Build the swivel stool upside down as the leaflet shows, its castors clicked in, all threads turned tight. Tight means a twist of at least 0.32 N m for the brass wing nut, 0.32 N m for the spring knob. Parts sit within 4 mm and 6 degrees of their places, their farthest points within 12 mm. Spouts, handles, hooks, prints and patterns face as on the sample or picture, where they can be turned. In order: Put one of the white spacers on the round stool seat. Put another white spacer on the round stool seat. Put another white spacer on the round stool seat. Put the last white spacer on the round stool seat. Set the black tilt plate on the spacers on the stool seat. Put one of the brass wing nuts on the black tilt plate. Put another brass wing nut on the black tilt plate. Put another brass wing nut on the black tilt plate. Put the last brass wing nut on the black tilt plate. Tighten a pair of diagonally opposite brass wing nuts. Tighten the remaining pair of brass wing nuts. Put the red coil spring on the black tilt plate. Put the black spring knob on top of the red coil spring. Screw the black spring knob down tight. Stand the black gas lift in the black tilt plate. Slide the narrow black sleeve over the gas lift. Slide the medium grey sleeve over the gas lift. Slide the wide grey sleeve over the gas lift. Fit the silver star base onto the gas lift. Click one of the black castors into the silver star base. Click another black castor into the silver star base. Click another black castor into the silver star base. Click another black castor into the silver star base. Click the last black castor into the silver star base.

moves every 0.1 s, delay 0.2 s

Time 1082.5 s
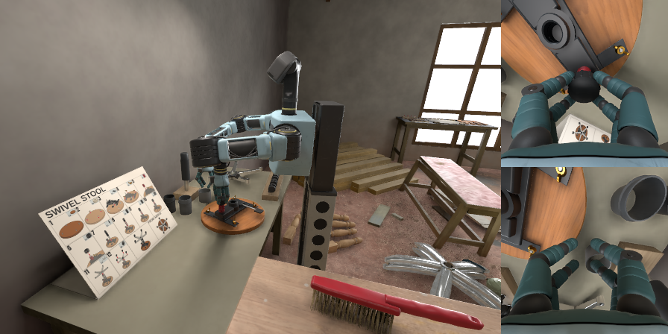C520 R448635552500600500401500512017t519483631i519516631m481517631r481484631e490565614 L472637511500600500536500407025t520520630i519478631m481481630r481518630e471559438

L502487501500430500500t499508500i500493500m500492500r500510500
L502489500500425500500t499505500i500496500m500493500r500509500
L501493499500423500500m500497500r500504500
L501497500500422500500t500500501r500500501
L501499500500422500500
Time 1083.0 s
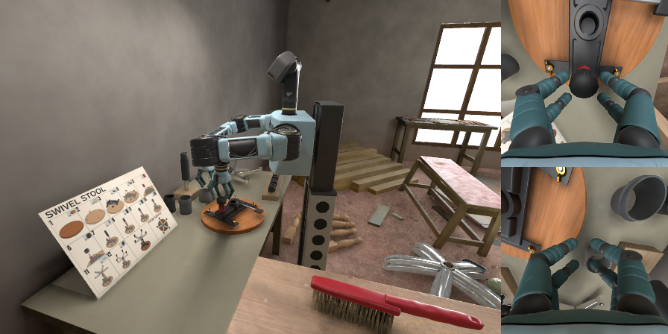C520 R448635552500600500401500512017t519483631i519516631m481517631r481484631e490565614 L473634512500600500592500460041t518528630i519471631m481471631r481529630e471558438

L501500500500422500500
L501500500500423500500
L501500500500423500500
L501499501500423500500e501507499
L500499500500422501500
